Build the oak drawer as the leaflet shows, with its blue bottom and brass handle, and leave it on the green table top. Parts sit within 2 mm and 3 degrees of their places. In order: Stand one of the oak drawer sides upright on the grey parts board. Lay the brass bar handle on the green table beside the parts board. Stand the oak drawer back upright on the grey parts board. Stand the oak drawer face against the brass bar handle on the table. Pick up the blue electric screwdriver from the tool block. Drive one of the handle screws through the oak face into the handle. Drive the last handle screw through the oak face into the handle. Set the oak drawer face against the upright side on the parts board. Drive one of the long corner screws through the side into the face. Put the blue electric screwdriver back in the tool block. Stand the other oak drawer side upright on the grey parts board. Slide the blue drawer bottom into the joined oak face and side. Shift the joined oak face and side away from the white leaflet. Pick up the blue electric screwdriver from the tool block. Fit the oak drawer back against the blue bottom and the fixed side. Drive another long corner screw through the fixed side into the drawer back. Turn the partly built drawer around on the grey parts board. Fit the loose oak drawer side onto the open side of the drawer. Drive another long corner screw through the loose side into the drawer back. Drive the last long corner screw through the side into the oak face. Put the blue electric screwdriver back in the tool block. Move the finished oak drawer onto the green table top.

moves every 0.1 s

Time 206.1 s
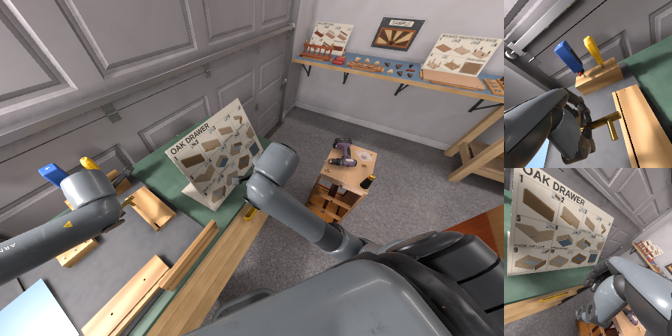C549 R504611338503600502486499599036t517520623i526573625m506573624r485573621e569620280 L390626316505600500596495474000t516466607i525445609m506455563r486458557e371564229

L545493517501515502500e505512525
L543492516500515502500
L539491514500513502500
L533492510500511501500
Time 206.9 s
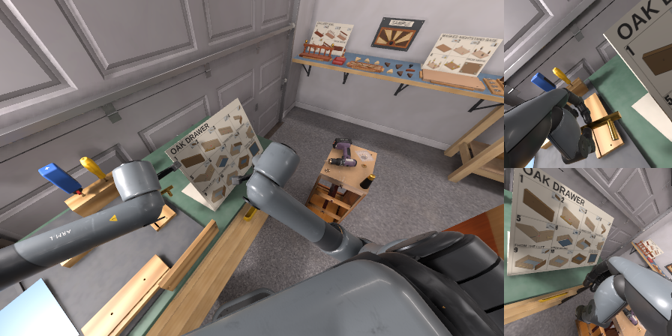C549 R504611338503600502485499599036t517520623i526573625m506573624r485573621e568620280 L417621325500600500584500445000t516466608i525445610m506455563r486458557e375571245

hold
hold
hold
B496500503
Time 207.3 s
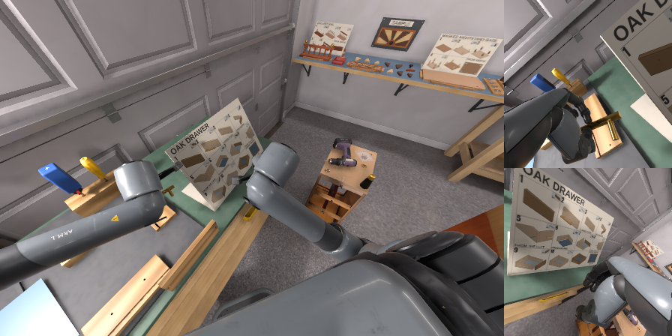C549 R504611338503600502485499599036t517520623i526573625m506573624r485573621e569620280 L417621325500600500583500445000t516466608i525445610m506455563r486458557e375571246

B486500513
B471499527
B458498540
R500496493 L500496492 B448498548
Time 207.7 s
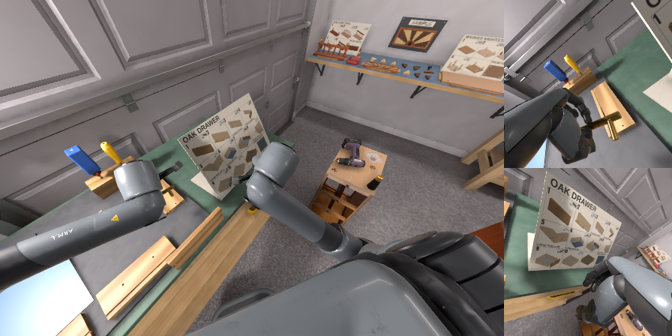C549 R504611337503600501485499599036t517520623i526573625m506573624r485573621e569620281 L417621325500600500583500445000t516466608i525445610m506455563r486458557e375571250

B442497551
B442497552
R501501501 B446498548
B455498539
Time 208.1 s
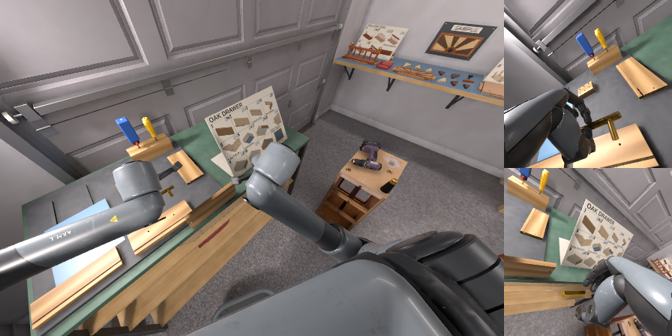C548 R504611338503600502486498599036t517520623i526573625m506573624r485573621e568620283 L417621325500600500583500445000t516466608i525445610m506455563r486458557e375571250

B467499529
R500501503 L500501503 B481499516
R501502504 B495500507
L501502505 B504500514
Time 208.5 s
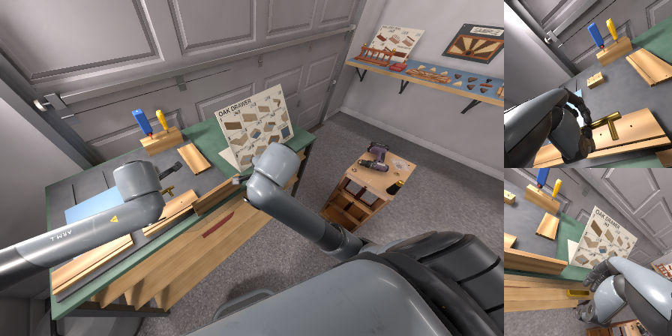C548 R504611338502600502486498599036t517520623i526573625m506573624r485573621e568620281 L417620326500600501583500445000t516466608i525445610m506455563r486458557e375571246

R499502504 L500502504 B509500532
B512500551
L497499497 B515501564
R497499498 L497499497 B516501571
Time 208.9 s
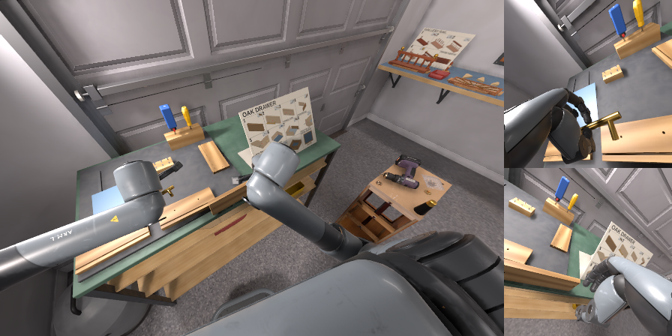C549 R504611338502600502485498599036t517520623i526573625m506573624r485573621e570620278 L417621325500600500583500445000t516466608i525445610m506455563r486458557e376571248

B516501571
B516501566
B514501557
B511500545
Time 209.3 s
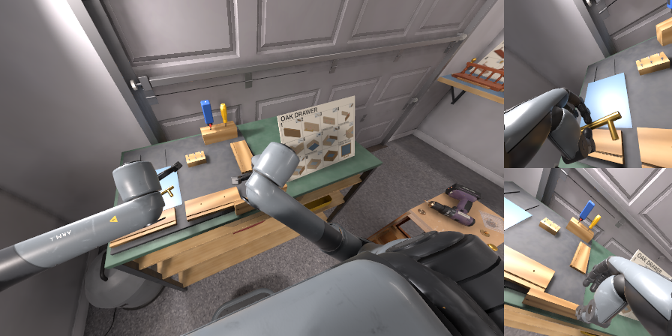C549 R504611338503600502486499599036t517520623i526573625m506573624r485573621e569620278 L417621325500600500583500445000t516466608i525445610m506455563r486458557e376571246

B507500529
R502499499 L501499500 B503500513
L503499501
R503500499 Lt504489495i499512491
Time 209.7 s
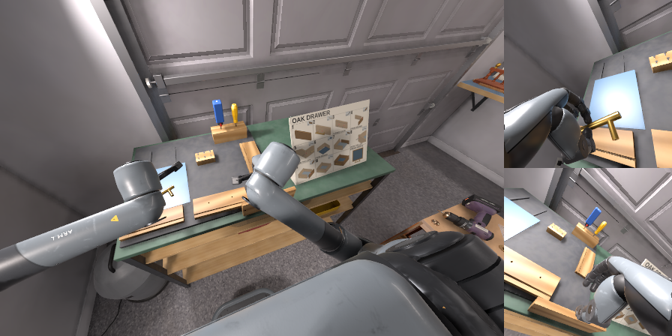C549 R504611338503600502485499599036t517520623i526573625m506573624r485573621e568620281 L417621325500600500583500445000t516466608i525445610m506455563r486458557e375571245

hold
hold
hold
hold
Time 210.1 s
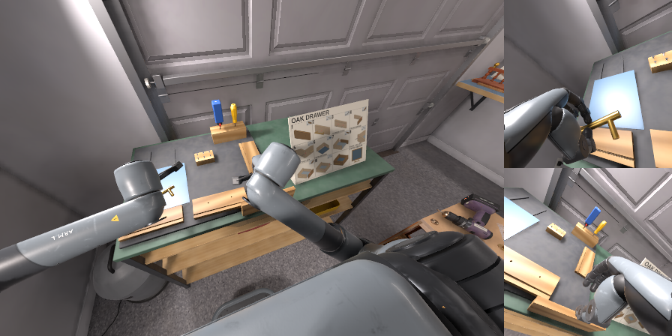C549 R504611338503600502485499599036t517520623i526573625m506573624r485573621e569620280 L417621325500600500583500445000t517466608i525445610m506455563r486458557e376571246

hold
L505501500500501500500
L510504501500502500500
L516508501500504501500
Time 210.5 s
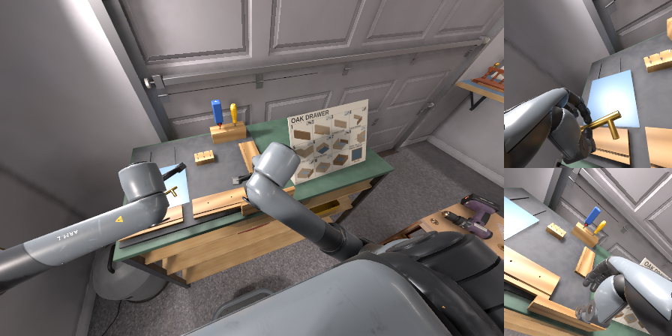C549 R504611338503600502485499599036t517520623i526573625m506573624r485573621e569620280 L420622326500600500582500443000t517466608i525445610m506455563r486458557e376572247

L522511501500505501500
L530515500500507500500
L537517499500508500500
L541519497499509501500e515515519
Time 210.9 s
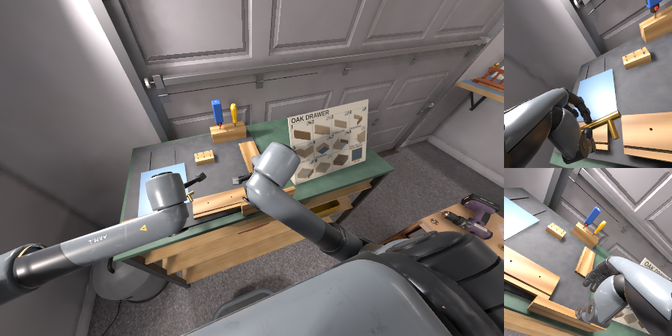C549 R504611338503600502486499599036t517520623i526573625m506573624r485573621e569620280 L433629325499600500576500435000t517466608i525445610m506455563r486458557e380578252

L543520495499510501500e517514520
L544522493500511500500
L543524492500511499500
L540525492500511499500
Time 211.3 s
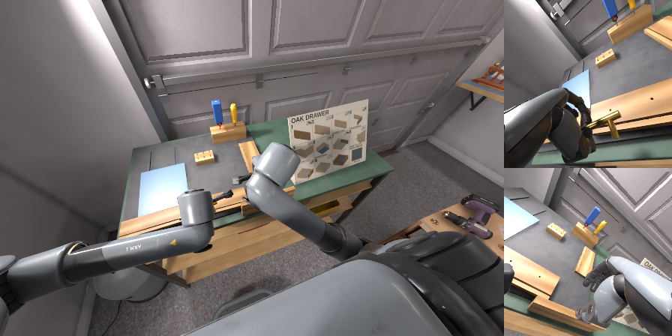C549 R504611338503600502486499599036t517520623i526573625m506573624r485573621e568620280 L452639323499600499564500423000t517466608i525445610m506455563r486458557e388585260

L537525493500511499500
L531524495501509499500e515511509
L525523497501507499500e513509507
L518519498501505499500e510507504
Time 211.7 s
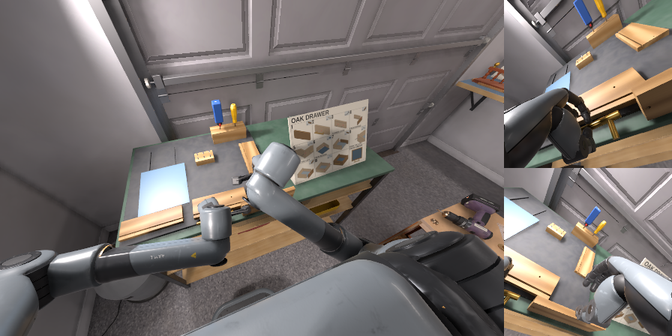C549 R504611338502600502485499599036t517520623i526573625m506573624r485573621e568620280 L464650321499600500554500416000t517466608i525445610m506455563r486458557e395591264

L512516498500504499500
L506510499
L502506499
L500503500
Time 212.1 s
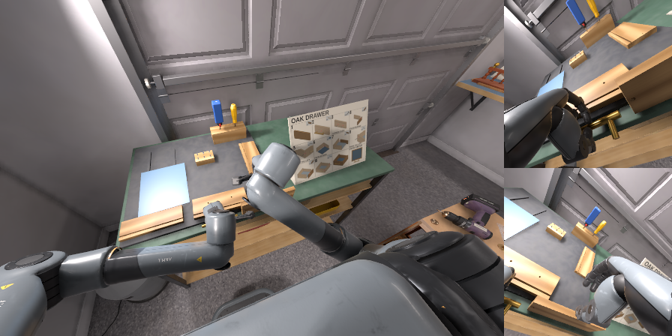C549 R504612338502600502485499599036t517520623i526573625m506573624r485573621e569620280 L466654321500600500552500415000t517466608i525445610m506455563r486458557e397593264

hold
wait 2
L500500500
L501502500
L503504500
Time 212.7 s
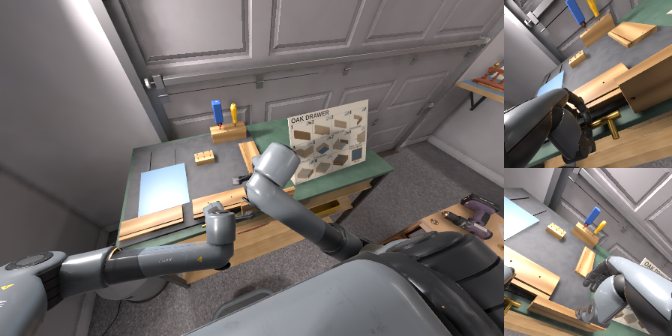C549 R504612338503600502485499599036t517520623i526573625m506573624r485573621e569620280 L467655321500600500552500415000t517466608i525445610m506455563r486458557e398593264

L503505500
L501505500
L500506499
L500506499
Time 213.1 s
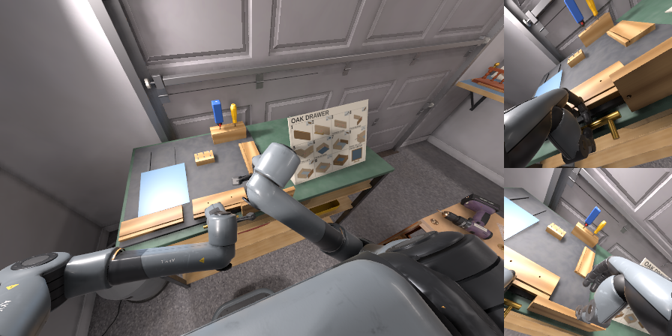C549 R504612338502600502485499599036t517520623i526573625m506573624r485573621e569620280 L467656321500600500552500415000t517467608i525445610m506455563r486458557e398594264

L500498500
hold
hold
hold
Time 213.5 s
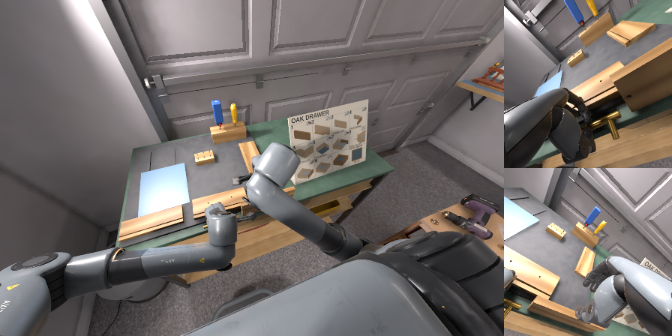C549 R504612338503600502486499599036t517520623i526573625m506573624r485573621e569620280 L467656321500600500552500415000t517467608i525445610m506455563r486458557e399594264

hold
hold
L500501500
L500503501
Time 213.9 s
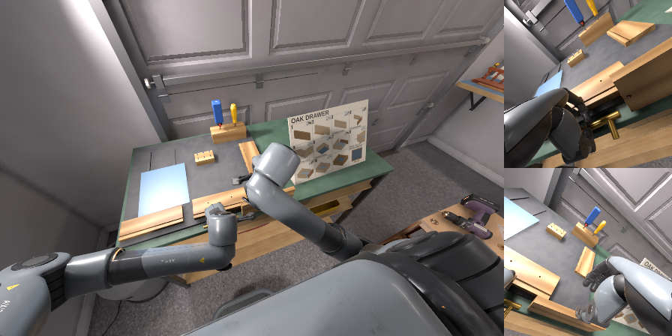C549 R504612338502600502485499599036t517520623i526573625m506573624r485573621e569620280 L467656321500600500552500415000t517467608i525445610m506455563r486458557e399595264

L500504501
L500499500
hold
hold
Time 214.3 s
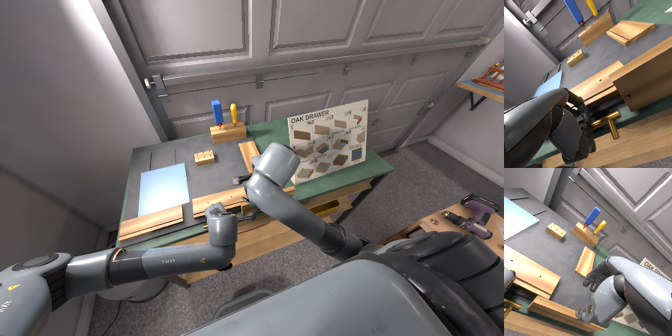C549 R504612338502600502485499599036t517520623i526573625m506573624r485573621e569620280 L467657321500600500552500415000t517467608i525445610m506455563r486458557e399595264

hold
hold
hold
L499501500
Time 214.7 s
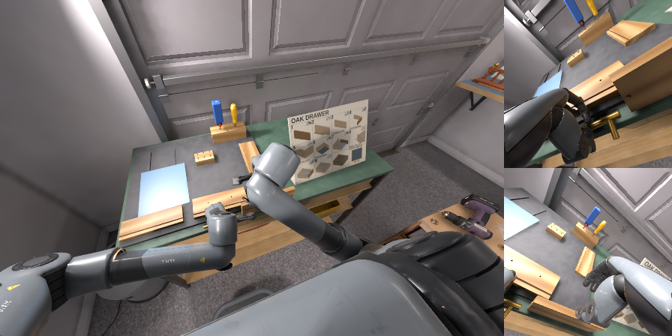C549 R504612338502600502485499599036t517520623i526573625m506573624r485573621e569620280 L467657321500600500552500415000t517467608i525445610m506455563r486458557e399595264

L499502501
L500503501
L500503500
hold
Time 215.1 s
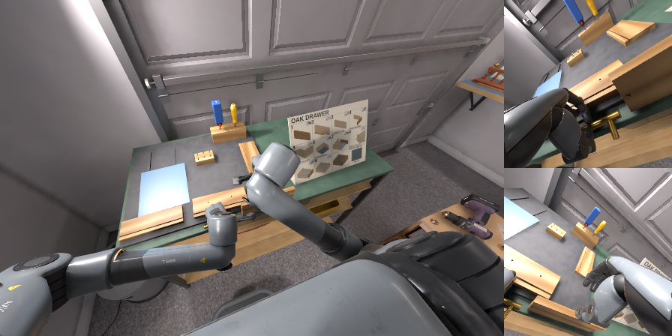C549 R504611338502600502485499599036t517520623i526573625m506573624r485573621e569620280 L467657321500600500552500415000t517467608i525445610m506455563r486458557e399595264

hold
hold
L499502501
L499503501
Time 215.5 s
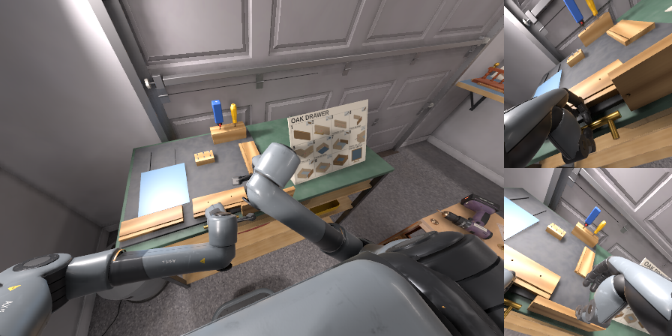C549 R504612338502600502485499599036t517520623i526573625m506573624r485573621e569620280 L467658321500600501552501415000t517467608i525445610m506455563r486458557e399595264

L500503501
L500503502
hold
hold
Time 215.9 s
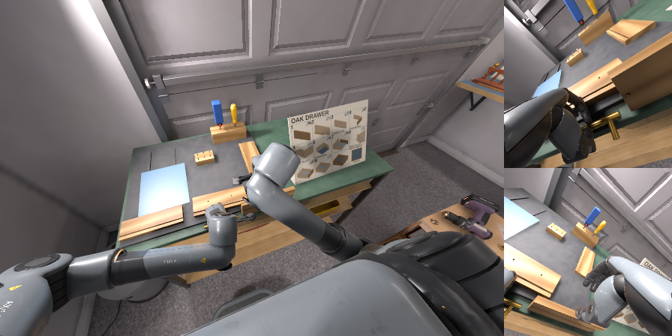C549 R504611338502600502485499599036t517520623i526573625m506573624r485573621e569620280 L467658322500600501552501415000t517467608i525446609m506455563r486458557e399595264

hold
hold
L500500501500500500500
hold
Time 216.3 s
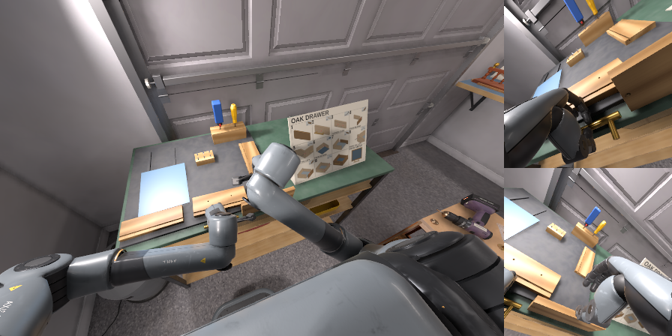C549 R504611338502600502485499599036t517520623i526573625m506573624r485573621e569620280 L467658322500600501552501415000t517467608i525446609m506455563r486458557e399595264

hold
hold
L500500500500500500500
hold
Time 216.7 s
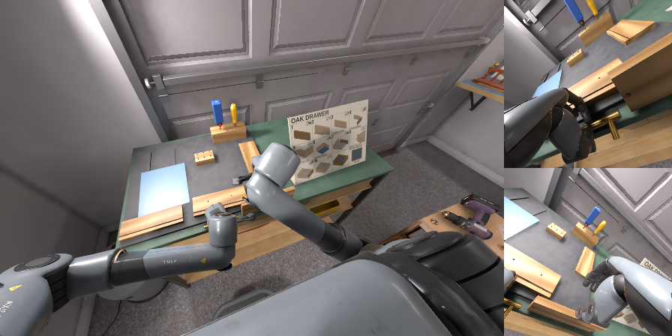C549 R504611338502600502485499599036t517520623i526573625m506573624r485573621e569620280 L467658322500600501552501415000t517467608i525446609m506455563r486458557e399595264

hold
hold
hold
hold
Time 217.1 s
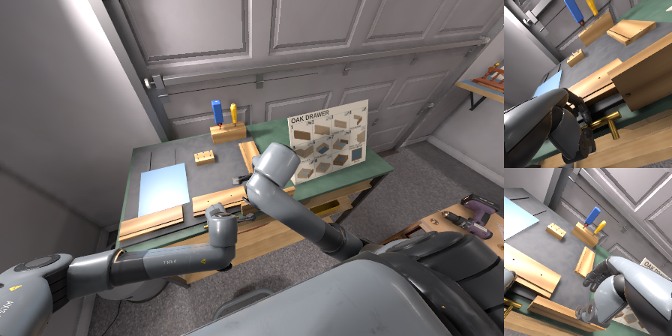C549 R504611338502600502485499599036t517520623i526573625m506573624r485573621e569620280 L467658322500600501552501415000t517467608i525446609m506455563r486458557e399595264

hold
hold
Lt503490496i499510493
Lt502496498i500504497
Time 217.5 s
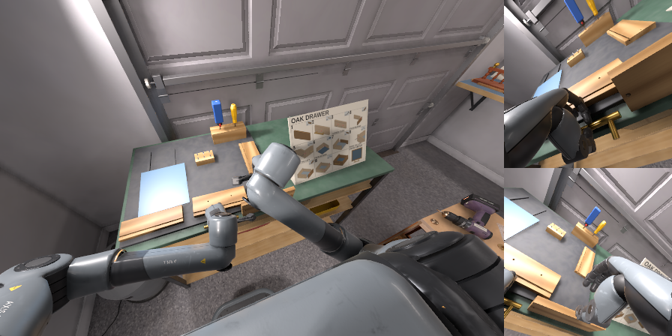C549 R504612338502600502485499599036t517520623i526573625m506573624r485573621e569620280 L467658322500600501552501415000t517467608i525445609m506455563r486458557e399595264

Lt500501500i500499500
hold
Lt500502500i500498500
Lt500503500i500497500
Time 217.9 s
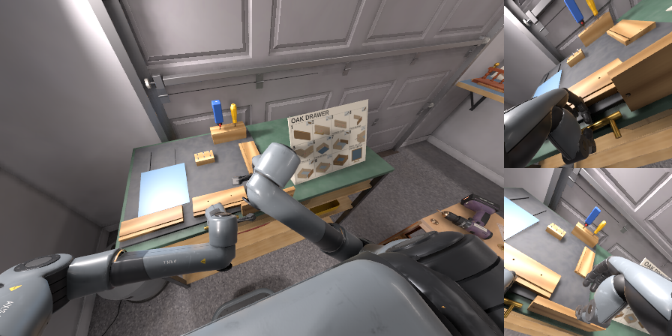C549 R504612338502600502485499599036t517520623i526573625m506573624r485573621e569620280 L467658322500600501552501415001t517467608i525445609m506455563r486458557e399595264

Lt500505500i501493500m500500501
Lt500505500i501489500m500501505r500501505
Lt500502500i501489500m500502507r500502506
Li501491500m500501508r500502507
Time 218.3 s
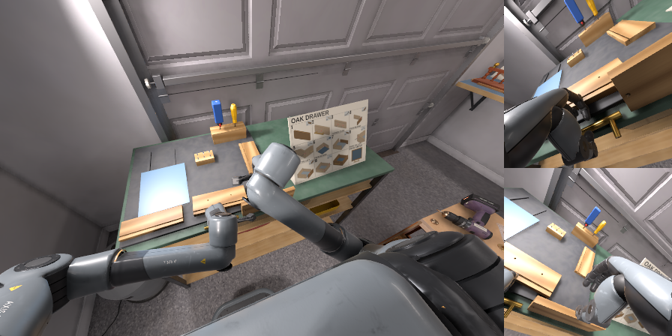C549 R504611338502600502485499599036t517520623i526573625m506573624r485573621e569620280 L467658322500600501552501415009t517473608i525437608m506456568r487459561e399595264

Lm500500506r500501505
Lm500499504
Li500496502r500500502
Lm500500501
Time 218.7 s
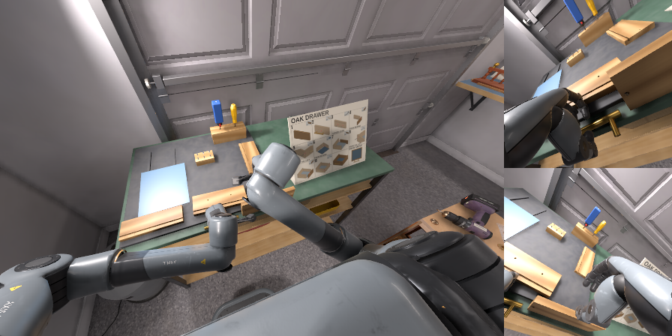C549 R504611338502600502485499599036t517520623i526573625m506573624r485573621e568620280 L467658321500600501552501415010t517472608i526435607m506456574r487460566e399595264

Lm500500501
Li500496502
L499501502499500500500i500496503
L499500502
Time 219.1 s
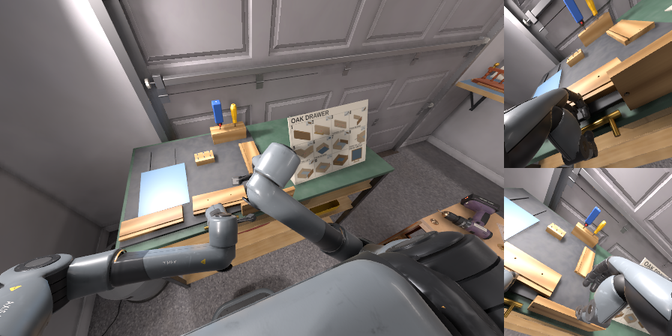C549 R504611338502600502485499599036t517520623i526573625m506573624r485573621e569620280 L467658321500600501552501415010t517472608i526435608m506456575r487460566e399595264

L499498502
L499493502
L499487502
L499483500i500501500
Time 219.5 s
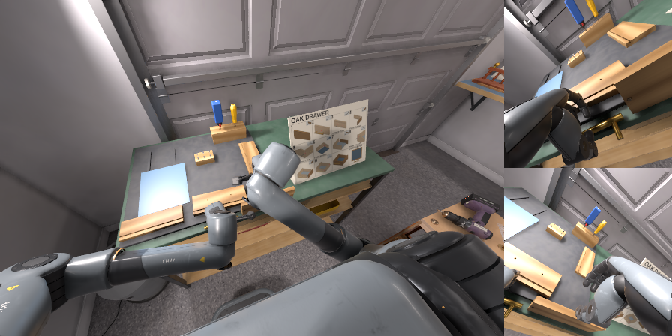C549 R504612338502600502485499599036t517520623i526573625m506573624r485573621e569620280 L467655322500600501552501415012t517472608i526432611m506456575r487460566e398595264

L500482499i500504499
L500485499
L500489500i500502499
L500494500i500501499
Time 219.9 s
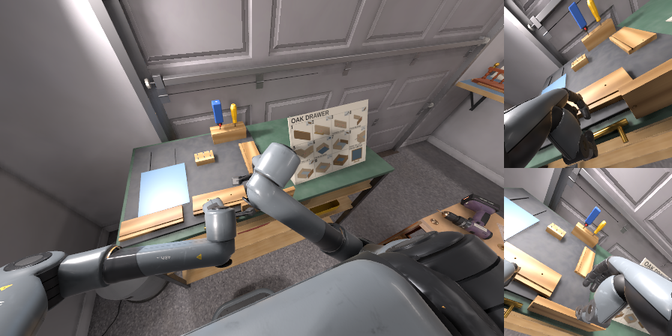C549 R504611338502600502485499599036t517520623i526573625m506573624r485573621e569620280 L467649322500600500552501415010t517472608i526435610m506456575r487460566e397593264

hold
hold
L500500500t500500499
hold
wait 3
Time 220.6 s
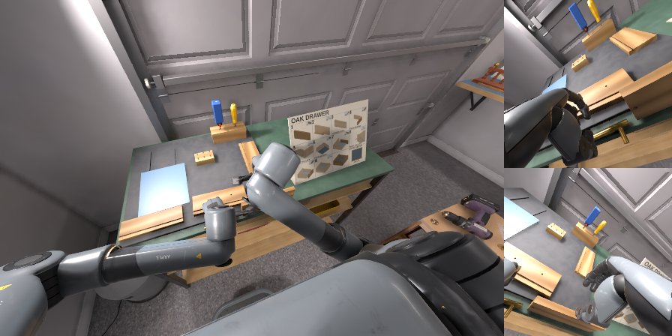C549 R504612338502600502485499599036t517520623i526573625m506573624r485573621e569620280 L467648321500600500552500415009t517472607i526436609m506456575r487460566e398593264

L500496500e498496502
L498492501e496493503
L491487505500503499500
L483485509501506499500t500503500i500497500
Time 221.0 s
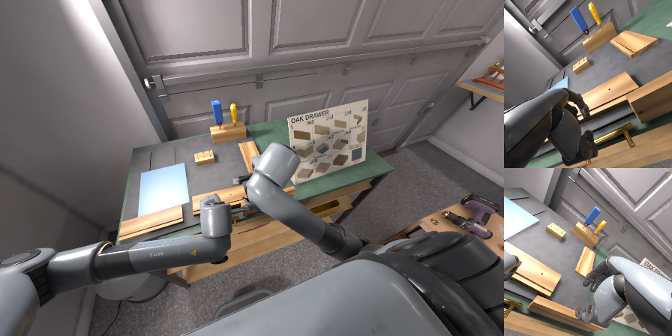C549 R504612338502600502486499599036t517520623i526573625m506573624r485573621e568620280 L464644323500600500549500413009t517472607i526436609m506456575r487460566e395590264

L473484514501510499500t500509500i501491500
L465483519501514499500t500514501i501486501
L459484522502516498500t500516508i501483508
L458485523502516498500t500516514i501483516
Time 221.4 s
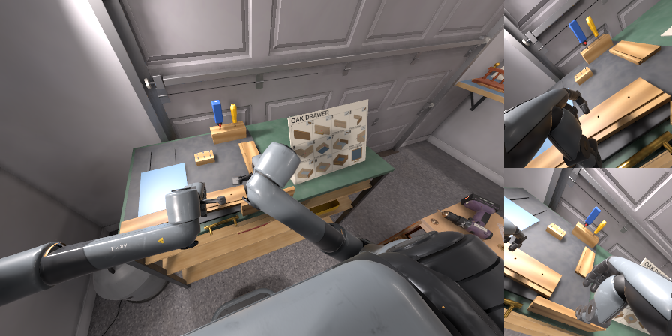C549 R504612338502600502485499599036t517520623i526573625m506573624r485573621e569620280 L450638331503600502531501405034t517487612i527419615m506456575r487460566e383579257

L461487521502514498500t500518514i501486513e477468478
L466488519502512498500t500516508i501486506
L476492514501509498500i501491501
L484495509501506499500
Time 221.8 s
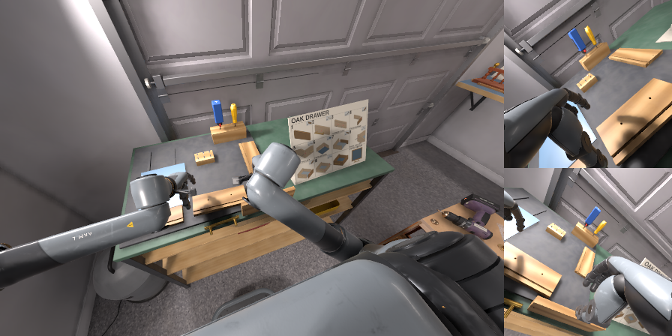C549 R504611338502600502485499599036t517520623i526573625m506573624r485573621e569620280 L437633338506600503515502401060t517505623i528401625m506456575r487460566e376568249

L492497504t500502500
L498499501500501500500
L500500500
hold
L500500500 B500500501
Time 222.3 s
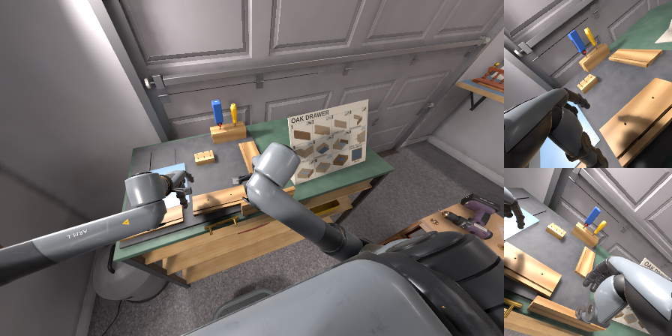C549 R504611338502600502486499599036t517520623i526573625m506573624r485573621e569620280 L436633339506600504513503401062t517507623i528401625m506456575r487460566e375567248

B500500511
B500500528
L499500499 B500500547
R497499499 B500500557
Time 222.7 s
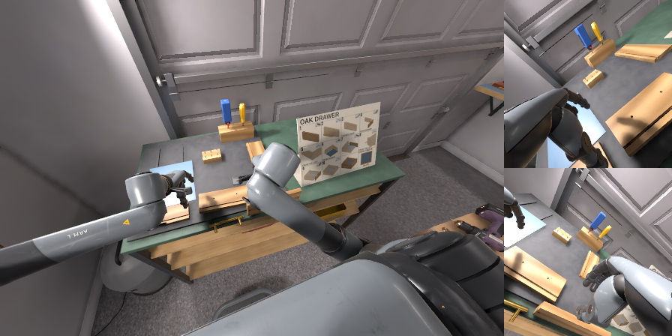C549 R504612338502600502485499599036t517520623i526573625m506573624r485573621e568620280 L435633339506600503513503401062t517507623i528401625m506456575r487460566e375567248

B500500557
L499500499 B500500547
B500500529
R503501501 L503499501
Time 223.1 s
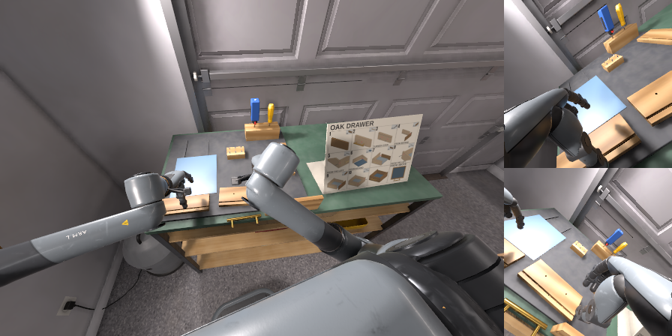C549 R504611338503600502486499599036t517520623i526573625m506573624r485573621e569620281 L436633339506600504513503401062t517507623i528401625m506456575r487460566e375567248

R503501501
hold
hold
hold
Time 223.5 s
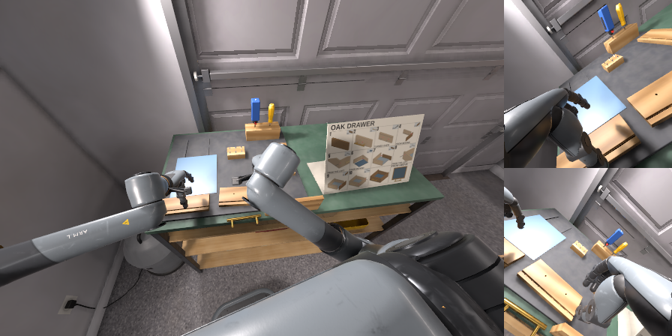C549 R504612338502600502485499599036t517520623i526573625m506573624r485573621e568620280 L436633339506600504513503401062t517507623i528401625m506456575r487460566e375567248

hold
hold
hold
hold
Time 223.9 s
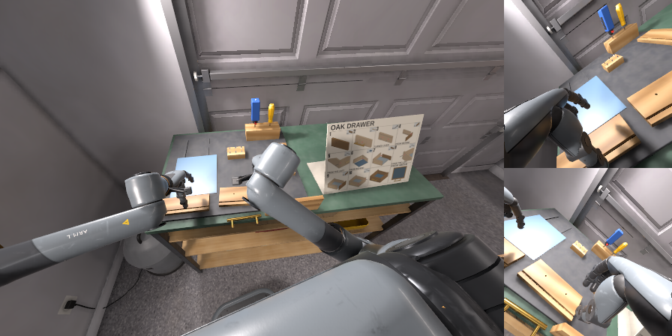C549 R504612338502600502485499599036t517520623i526573625m506573624r485573621e569620280 L436633339506600504513503401062t517507623i528401625m506456575r487460566e375567248

Lt500501500i500498500m500500508r500500503
Lt500503499i500496499m500490529r500501519
Lt500505499i501495499m500462546r499479547
Lt500505499i500495499m500440539r496445551
